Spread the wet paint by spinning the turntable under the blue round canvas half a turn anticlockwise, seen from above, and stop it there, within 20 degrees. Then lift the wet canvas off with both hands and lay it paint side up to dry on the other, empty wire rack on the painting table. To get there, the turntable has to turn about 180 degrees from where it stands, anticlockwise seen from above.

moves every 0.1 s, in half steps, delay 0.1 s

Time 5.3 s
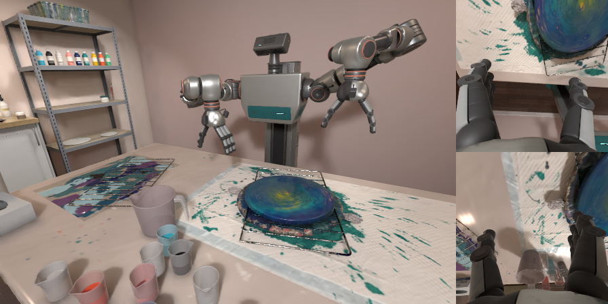C519 R484568458500600500584500446126t500425645i523574647m500574647r477574647e457525535 L601546435500600500415500553126t500576645i523426647m500426647r477426647e671476483

hold
B500505502
B500518508
B500533515
B500541519
B501537517
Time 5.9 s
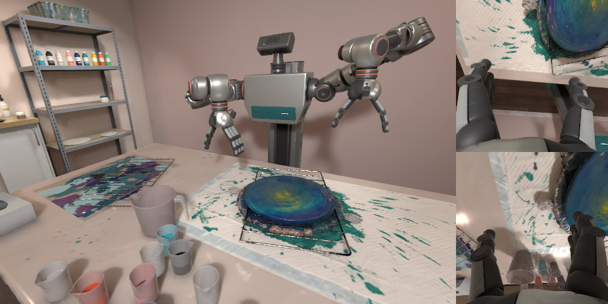C519 R495568451501600500586499449126t500425645i523574647m500574647r477574647e464525529 L613545431500600500414501551126t500576645i523426647m500426647r477426647e679476482

B501522510
hold
hold
hold
hold
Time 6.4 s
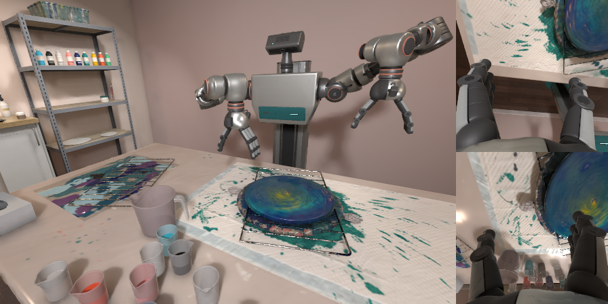C519 R505568445500600500587500451126t500425645i523574647m500574647r477574647e475525520 L623545428500600500413500549126t500576645i523426647m500426647r477426647e692476480

hold
hold
hold
hold
hold
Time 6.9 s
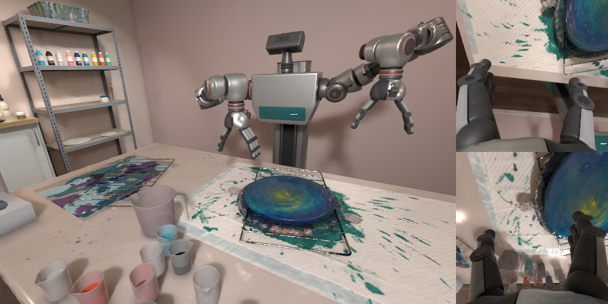C519 R506568445500600500587500451126t500425645i523574647m500574647r477574647e475525520 L624546428500600500413500549126t500576645i523426647m500426647r477426647e691476480

hold
Rt500496497i500513494m500499499r500513494
Ri500515493r500515493
Ri500514492m500499499r500514492
Rt500500499i500514491m500496500r500514491
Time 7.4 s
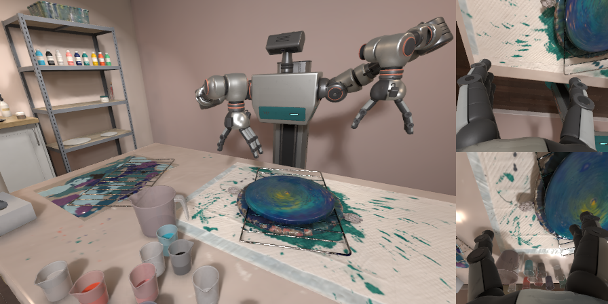C519 R506568445500600500587500451126t500422643i523585642m500572646r477585642e475525520 L624546428500600500413500549126t500576645i523426647m500426647r477426647e691476480

Rt500502500i500513490m500495500r500513490
Ri500512491m500494501r500512491
Rt500502500i500508493m500494500r500508493
Ri500505496m500494500r500505496
Rt500502500m500494500
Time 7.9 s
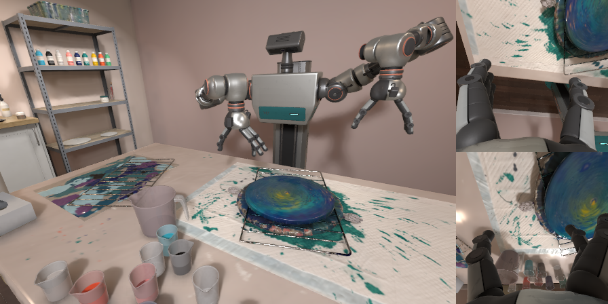C519 R506568444500600500587500451122t500424643i523602629m500564647r477602629e475525520 L624546428500600500413500549126t500576645i523426647m500426647r477426647e691476480

Rt500504501m500495500
Rt500506501m500496500
Rt500506501
Rt500506501
Rt500507501 L501502497498500501500
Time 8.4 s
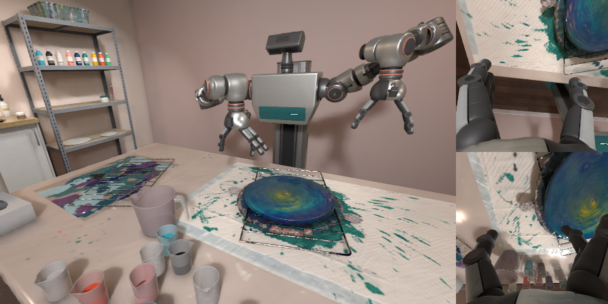C519 R506568444500600500587500451110t500430644i523604628m500558646r477604628e475525520 L624546428500600500413500549126t500576645i523426647m500426647r477426647e691476480

Rt500507501 L502506492497502502500
Rt500507500 L503510483493506505500
Rt500506500 L503516473487508506500e512510504
L502520464482510510500e516512506
L501522460477514513500e522520507
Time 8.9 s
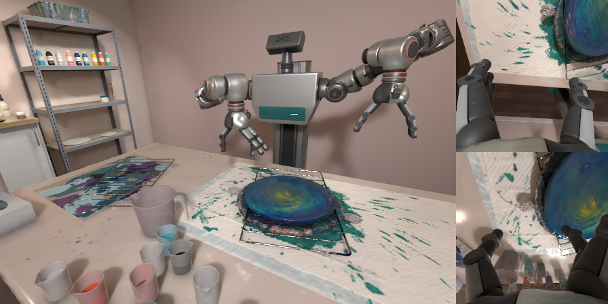C519 R506568444500600500587500451100t500440645i523604628m500558646r477604628e475525520 L625549423496600493415500553126t500576645i523426647m500426647r477426647e693478480

L500526454474520515500e527526508
L496528452470524516500e530532508
L491528452465528517500e533540509
L482528457462536519500e536546509
L471526464458542520500e536550509
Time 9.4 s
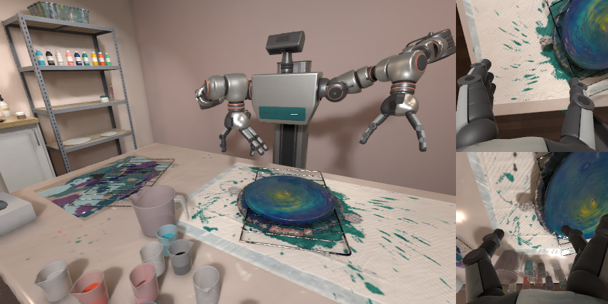C519 R506568444500600500587500451099t500441645i523604628m500558646r477604628e475525520 L623556410478593470429505570126t500576645i523426647m500426647r477426647e700485482

L460524477454548522500e537556511
L447516490450556523500e537564511
L436496503443562523500e535568512
L435462504429568520500e532568514
L443418495408570515500e529566517
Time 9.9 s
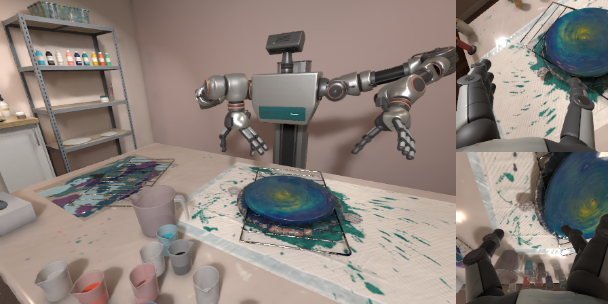C519 R506568444500600500587500451099t500441645i523604628m500558646r477604628e474525520 L609558406441566453467533588126t500576645i523426647m500426647r477426647e708499484

L459382487390566506500
L472366491380560496500
L476370507374556490500
L476386529370554488500
L473408548368552485500
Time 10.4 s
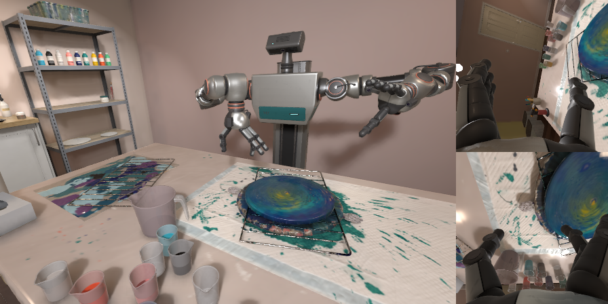C519 R506568445500600500587500451099t500441645i523604628m500558646r477604628e475525520 L599525406412516455508598518126t500576645i523426647m500426647r477426647e714513488

L470432565365550481500
L469458578366550479500
L469484585366550479500
L472514585368550477500
L477538579371552475500e474534467
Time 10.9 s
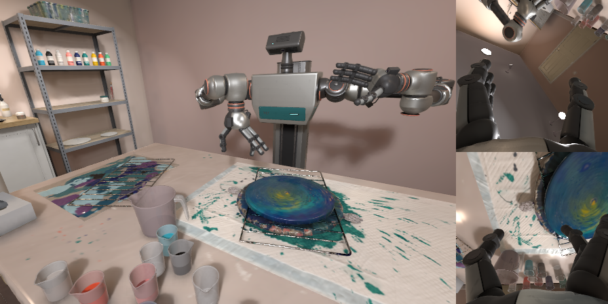C519 R506568445500600500587500451099t500441645i523604628m500558646r477604628e475525520 L590513427400501494505543410126t500576645i523426647m500426647r477426647e712527484

L483558570377556473500e473508465
L489572558384560473500e471496462
L497584541390562471500e467498460
L508586521398562469500e464496459
L519586504408562466500e468490464
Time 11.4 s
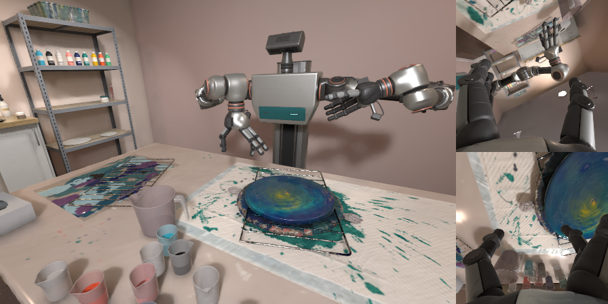C519 R506568445500600500587500451099t500441645i523604628m500558646r477604628e475525520 L587532443412539527454446429126t500576645i523426647m500426647r477426647e705530475

L530580491417560465500e465486463
L537568479427558461500e467482467
L543558468435556460500e469476470
L548544460445552460500e472474473
Re499500498 L551532457455546460500e472472478
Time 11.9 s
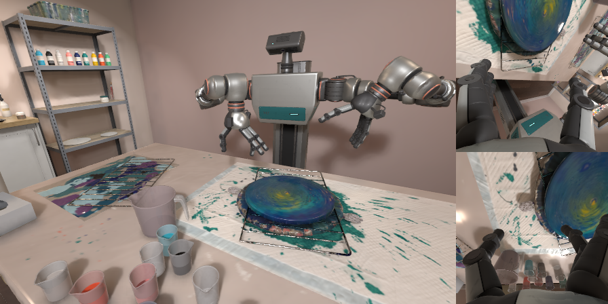C519 R506568444500600500587500451099t500441645i523604628m500558646r477604628e475525520 L598553438449583523417446510126t500576645i523426647m500426647r477426647e697526467

L552520456461540461500e475474481
L551510457468536464500e481474486
L546502461474530467500e482470488
L539496465481524469500
L534492472485518474500
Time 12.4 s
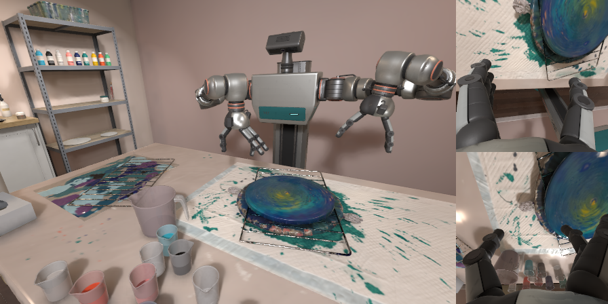C519 R506568444500600500587500451099t500441645i523604628m500558646r477604628e475525520 L612557426485599507415484551126t500576645i523426647m500426647r477426647e692519462

L527492479489514481500
L520494486493510486500
L512496492496506491500
hold
hold
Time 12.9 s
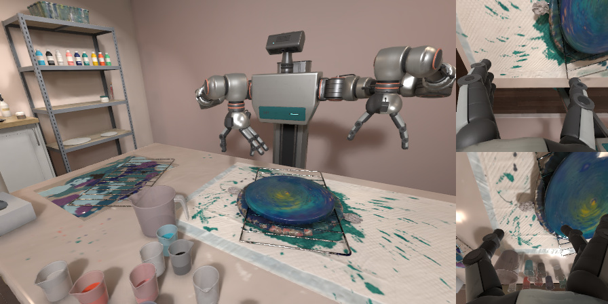C519 R506568444500600500587500451099t500441645i523604628m500558646r477604628e475525520 L618555421500600500420500560126t500576645i523426647m500426647r477426647e689516461

hold
hold
R495500503497496499500 L494504495500504500500t500495500i500505500m500505500r500505500
R490500510497490499500 L488510486500508500500t500490500i500510500m500510500r500510500e487496492
R483502514496482498500 L481516479500514500500t500488500i500512500m500512500r500512500e483492490
R478502518493476497500 L476520475500518500500t500490500i500511500m500511500r500511500e478498486
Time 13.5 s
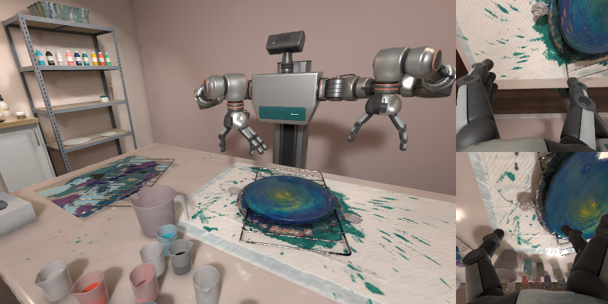C519 R505568445500600499589499454099t500441645i523604628m500558646r477604628e472526521 L617556420500600500422500562122t500571645i523432647m500432647r477432647e688516460

R472502522491472497500 L471526469500522500500t500492500i500511500m500511500r500511500
R469502526489468498500 L469530466500528500500t500494500i500511500m500511500r500511500
R466502528489464498500 L466530465498530501500t500494500i500511500m500511500r500511500
R466502528491464497500 L468530468498528501500t500494500i500511500m500511500r500511500
R466502528491464497500 L471530469498528501500t500492499i500511500m500511500r500511500
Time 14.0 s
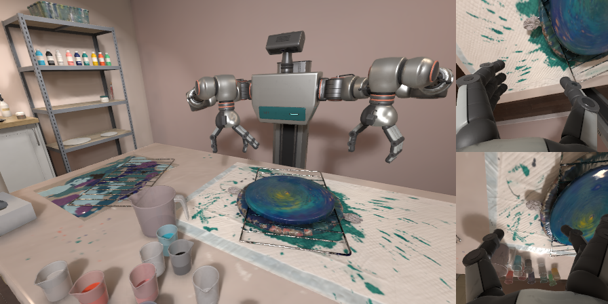C519 R497568451504599490598495481099t500441645i523604628m500558646r477604628e460529530 L609563411500600501438500579092t500559646i523449647m500449647r477449647e679517455

R468502527491464497500 L472532471498530501500t500491499i500511500m500511500r500511500
R466504528491466497500 L475532474499530498500t500490500i500505500m500505500r500505500
R466502528489466495500 L477530474499528498500t500490500i500505500m500505500r500505500
R466502528489464495500 L478530476498528501500t500490500
R468502527489464498500 L480530478498528501500t500491500
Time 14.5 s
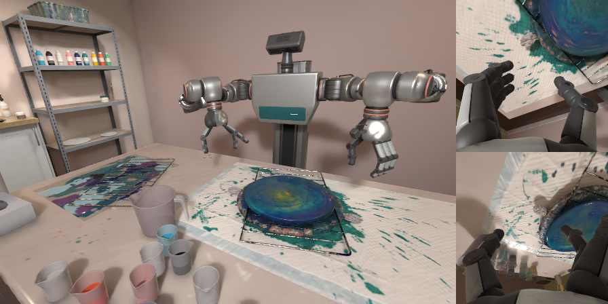C519 R489569458510598483599492512099t500441645i523604628m500558646r477604628e449533542 L603571404500600500459500591070t500549645i523461647m500461647r477461647e670520450

R468502527489464498500 L482530481500528500500t500495499i500505499m500505499r500505499
R466504528489466498500 L483530483500530500500t500499500i500501500m500501500r500501500
R466504528491466497500 L486530483498530501500t500497500i500501500m500501500r500501500
R466502528491464497500 L488530486498528501500t500498500i500499500m500499500r500499500
R466502528489464495500 L489528488500528500500i500499500m500499500r500499500
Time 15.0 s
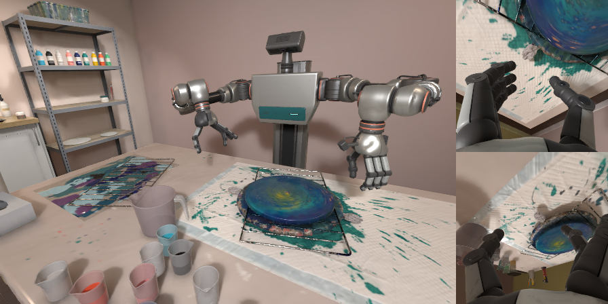C519 R479569467520595478587493548099t500441645i523604628m500558646r477604628e441537555 L597580398500600500489500599057t500540645i523465647m500465647r477465647e664523448

R465502527488464496500 L492530491500530500500
R467504526489464498500 L491530494500530500500
R468502524489466498500 L494528495498528501500
R470502523492470498500 L497524495498524501500
R476502519493474497500 L498520497500520500500
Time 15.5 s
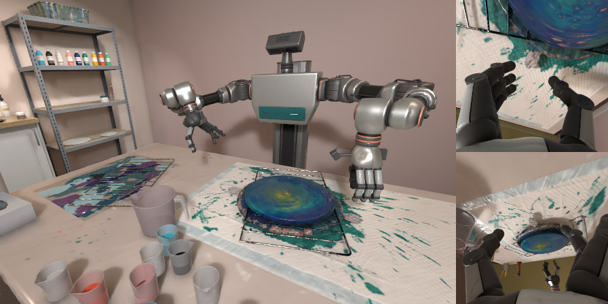C519 R471570474531592476566497575099t500441645i523604628m500558646r477604628e436540565 L595588396500600500516500599056t500538645i523464647m500464647r477464647e660526447

R483502514494482499500 L499516498500514500500
R488502511497488499500 L500512500500510500500
R495500506499494498500 L500506500500506500500
hold
R500500500500500500500 L500500500
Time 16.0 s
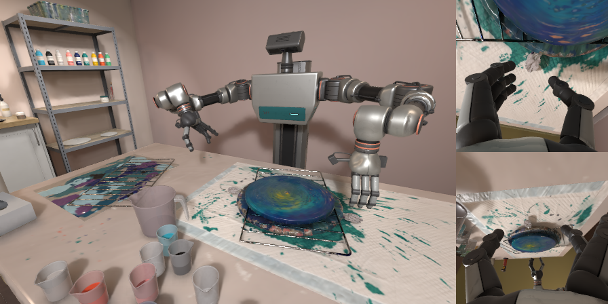C519 R466570478536591478553500585099t500441645i523604628m500558646r477604628e435541569 L594592396500600500529500596056t500538645i523464647m500464647r477464647e660528447

hold
L500502500t500497500i500503500m500503500r500503500
L500518500t500495500i500505500m500505500r500505500
L498538501t500495500i500505500m500505500r500505500
L498554501t500495500i500505500m500505500r500505500
L500560500t500495500i500505500m500505500r500505500
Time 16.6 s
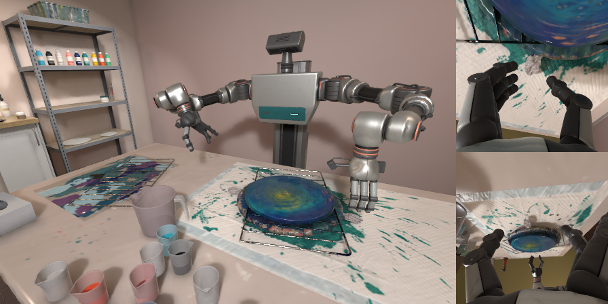C519 R466570478536591478553500585099t500441645i523604628m500558646r477604628e435541569 L594597396500600500529500596048t500534645i523469647m500469647r477469647e659530447

L500556500t500495500i500505500m500505500r500505500
L500546500t500495500i500505500m500505500r500505500
L500534500t500495500i500505500m500505500r500505500
L501524502t500494500i500505500m500505500r500505500
L500512500t500495500i500505500m500505500r500505500
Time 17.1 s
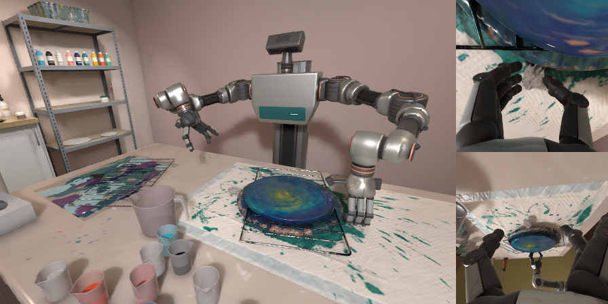C519 R466570478536591478553500585099t500441645i523604628m500558646r477604628e435541569 L594610396500600500529500596034t500528645i523476647m500476647r477476647e658536447

L500504500t500495500i500505500m500505500r500505500
Lt500499500i500505500m500501500r500505500
Li500505500r500505500
Li500505500r500505500
Li500505500r500505500
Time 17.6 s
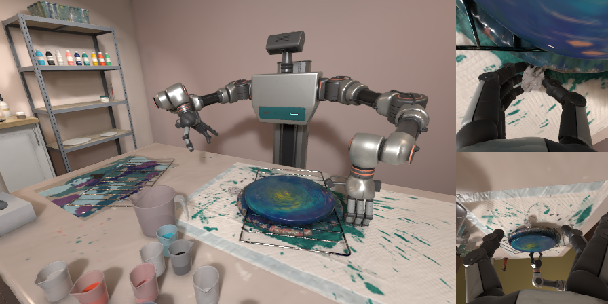C519 R466570478536591478553500585099t500441645i523604628m500558646r477604628e435541569 L594611396500600500529500596030t500525645i523483647m500477647r477483647e658537447

Li500505500r500505500
Li500500499r500505500
Lr500505500
Lr500506500
Lr500506500
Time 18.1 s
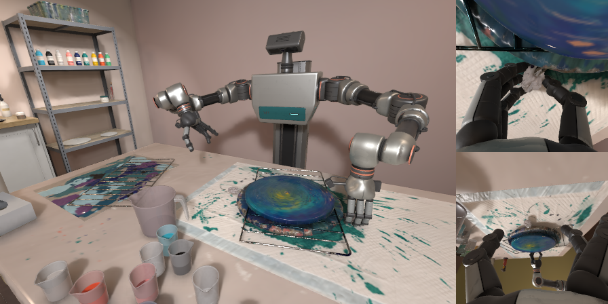C519 R466570478536591478553500585099t500441645i523604628m500558646r477604628e435541569 L594611396500600500529500596030t500525645i523484646m500478647r477489647e658537447

Lt500498499r500501499
L501500502t500494498i500501500m500503499r500502498
L504500509500494500500t500491498i500503500m500504499r500503498e507488500
L508498519500488500500t500493498i500503499e521492505
L515496529500482500500i500504499m500505499e529494507
